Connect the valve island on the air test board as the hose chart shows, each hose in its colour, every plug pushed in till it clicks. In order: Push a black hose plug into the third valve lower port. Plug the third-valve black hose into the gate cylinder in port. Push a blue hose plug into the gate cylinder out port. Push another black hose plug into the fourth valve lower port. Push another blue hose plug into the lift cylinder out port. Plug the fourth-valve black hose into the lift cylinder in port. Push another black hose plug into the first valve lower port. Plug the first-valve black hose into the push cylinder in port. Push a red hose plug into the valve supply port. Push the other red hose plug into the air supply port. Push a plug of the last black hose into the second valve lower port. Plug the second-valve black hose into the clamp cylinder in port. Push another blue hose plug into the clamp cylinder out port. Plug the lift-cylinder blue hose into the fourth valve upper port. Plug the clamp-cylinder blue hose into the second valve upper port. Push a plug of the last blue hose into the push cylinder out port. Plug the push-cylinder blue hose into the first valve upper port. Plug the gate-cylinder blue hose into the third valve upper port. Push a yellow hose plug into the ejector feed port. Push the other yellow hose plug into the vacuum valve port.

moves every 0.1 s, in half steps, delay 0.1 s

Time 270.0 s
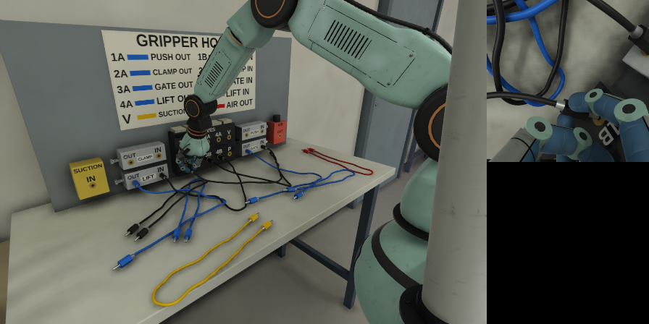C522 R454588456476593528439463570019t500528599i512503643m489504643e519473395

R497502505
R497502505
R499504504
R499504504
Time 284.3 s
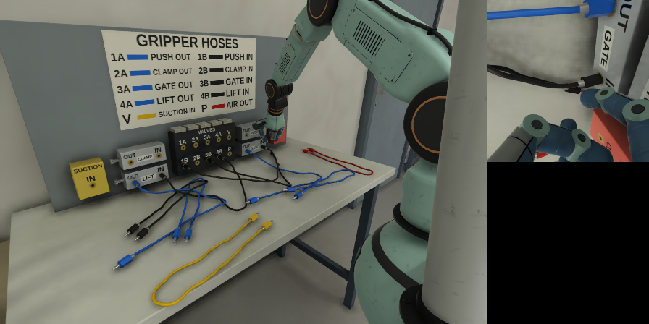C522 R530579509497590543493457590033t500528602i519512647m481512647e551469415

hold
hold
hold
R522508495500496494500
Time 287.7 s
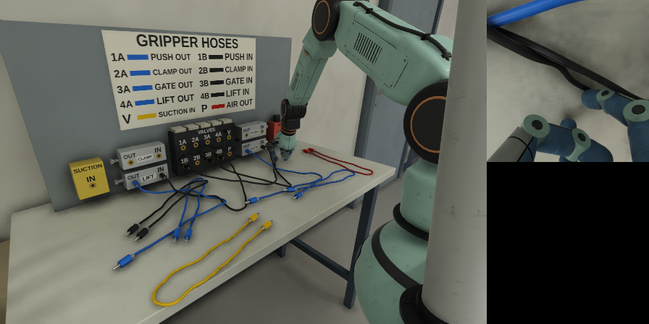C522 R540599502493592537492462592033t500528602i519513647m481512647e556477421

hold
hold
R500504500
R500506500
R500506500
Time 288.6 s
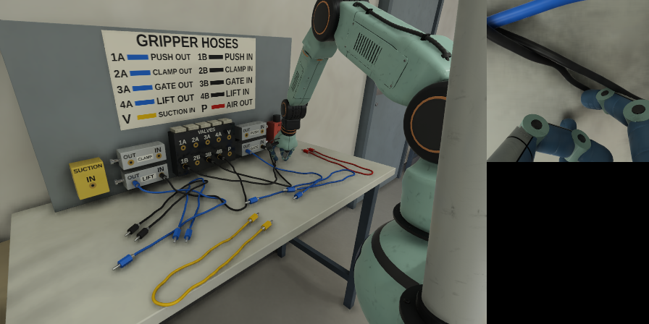C522 R540599502493592537492462592033t500528602i519513647m481512647e556477421

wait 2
R500504500
R499506498
R508504491
R520504483
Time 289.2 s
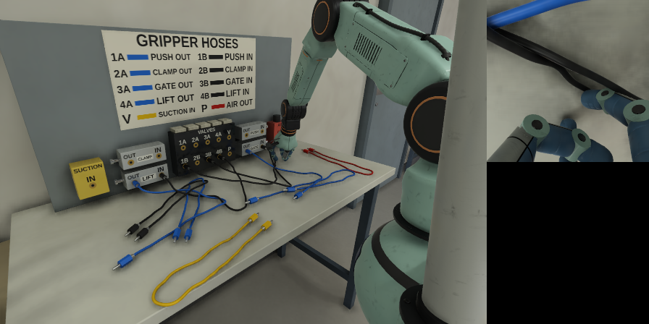C522 R540599502493592538492462592033t500528602i519513647m481512647e555477422

R525504481m499499500
R525502481m497497500
R525502481m495495500
R527502481m494494500
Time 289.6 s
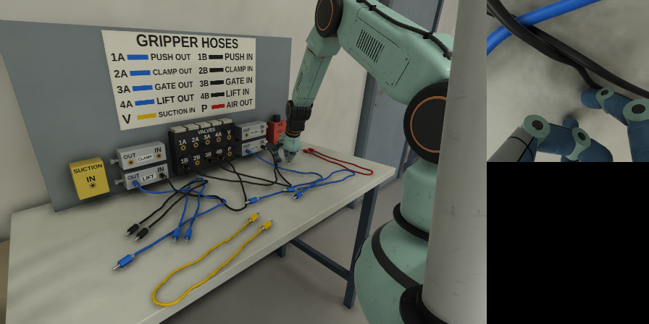C522 R545599499493592538492462592033t500528602i520512647m482513646e557474421

R529502480m493494500
R533504479499500503500
R535504478m495498502
R536504480m497501503
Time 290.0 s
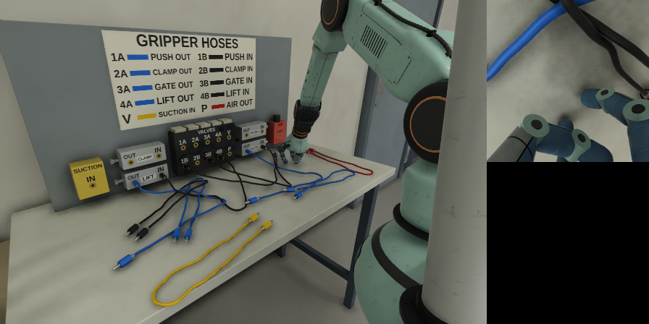C522 R551599494493592538492462592033t500528602i520512647m479509645e560471420

R536504480500500500500m499503503
R534502481m499504503
R522492489
R510480497m499500501
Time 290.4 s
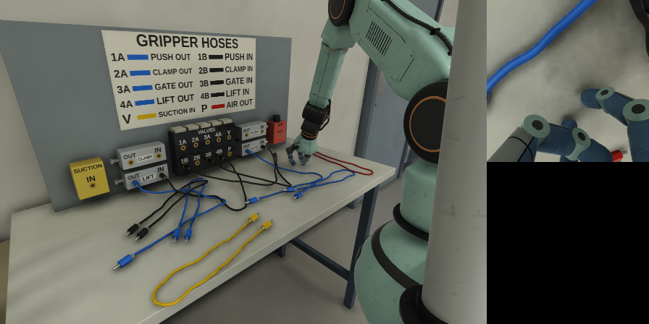C522 R558599490493592538492462592034t500528602i520512647m480513648e564469419

R501460502m501498499
R495448510504502499500m501498498
R483448533505504496500m501498498
R472456555505504496500
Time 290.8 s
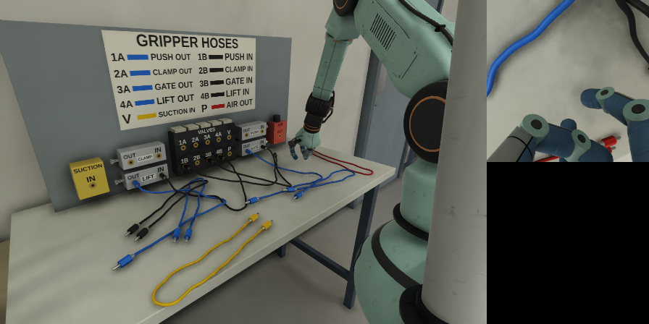C522 R559591490493592539492461592034t500528602i520512647m480512648e565463415

R470470562505502496500
R469480561506502498500
R474486550504502499500
R479486538504502499500
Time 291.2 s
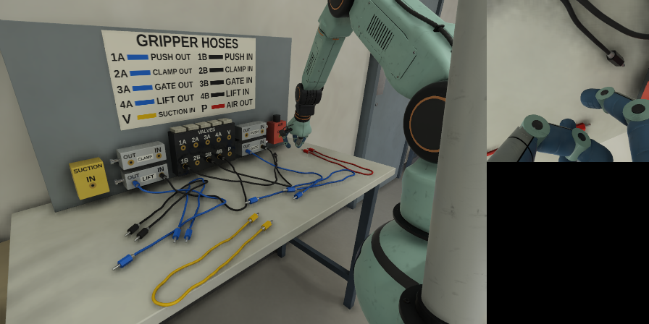C522 R552584503496590542493457590033t500528602i520512647m480511647e562465416

R488492521
hold
hold
R500500500
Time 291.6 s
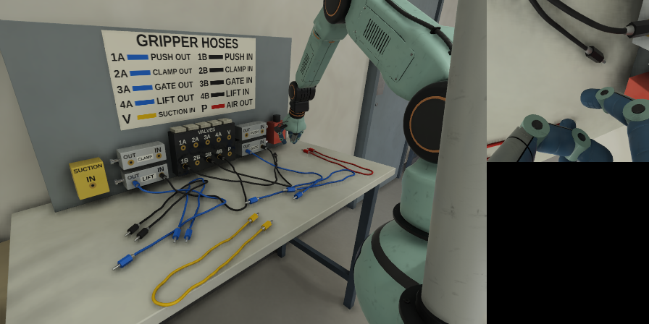C522 R550582509497590544494456590033t500528602i520512647m480511647e560468417

R499502503497496499500
R490508514482476495500
R481512525465454495500
R477514526463438502500
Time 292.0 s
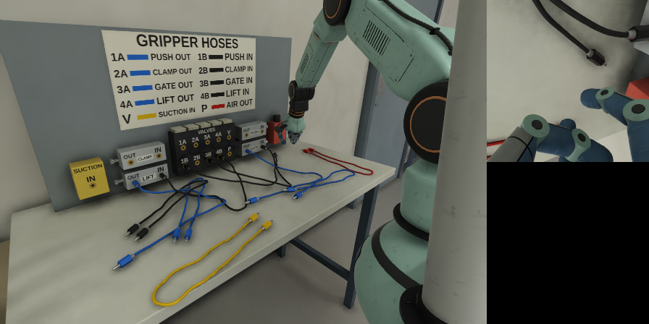C522 R549583510495592538486461591033t500528602i520512647m480511647e561470419

R481512525468430512500
R486514521482426523500
R489516518493428532500
R492520513507430535500
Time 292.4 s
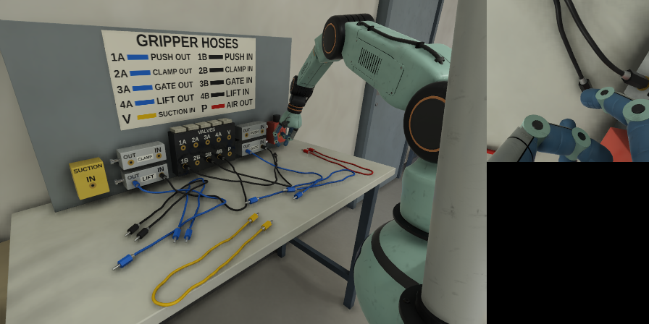C522 R544586514477597510443478579033t500528602i520512647m480511647e565489429

R493526511519432538500
R492528507530438539500
R490532503535446537500
R485536501535456529500
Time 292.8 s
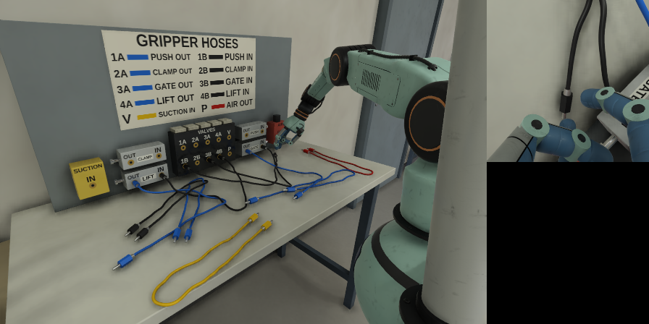C522 R541591516450586502421453538033t500528602i519512647m480511647e573505434

R477540501532466521500
R475536502519484513500
R478528503506498504500
R487516500
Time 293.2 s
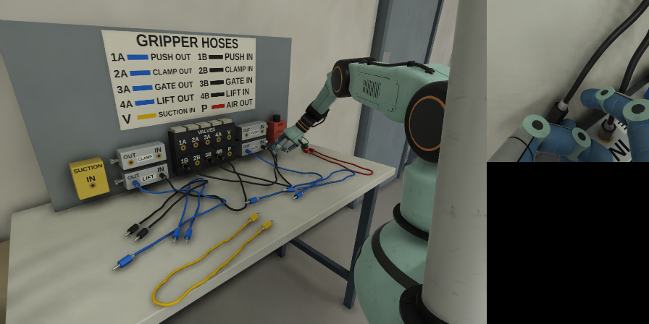C522 R536598517436577505424436506033t500528602i519512647m480511647e575513435

R496506499
hold
hold
R514500498500508500500
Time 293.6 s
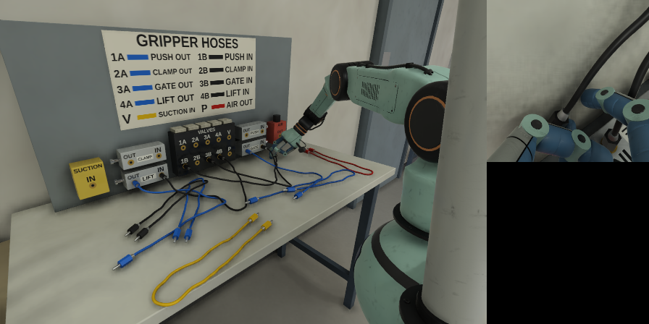C522 R535600517436576506424435507033t500528602i519512647m480511647e574514436

R526498496500516500500
R531496492499518498500
R531500492499518498500
R532500494500518500500
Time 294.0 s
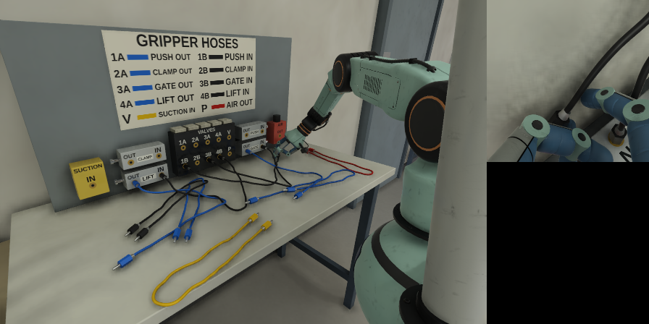C522 R539600516437577511425436514033t500528602i519512647m480511647e576507435

R529500493500520500500
R529500491500520500500
R528500489500520500500
R527500487500522500500
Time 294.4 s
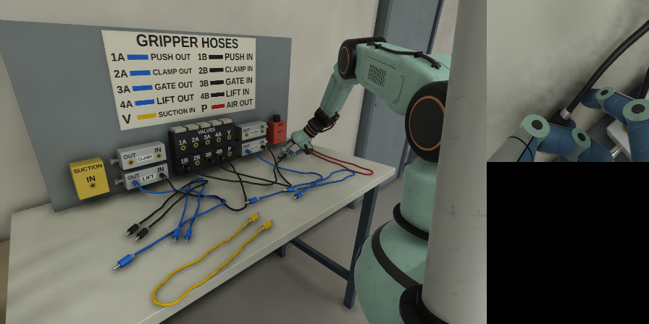C522 R546600514439576521428436525033t500528602i519512647m480511647e578499433

R527500485499520498500
R527500485499520498500
R523498488500520500500
R511488494500512500500
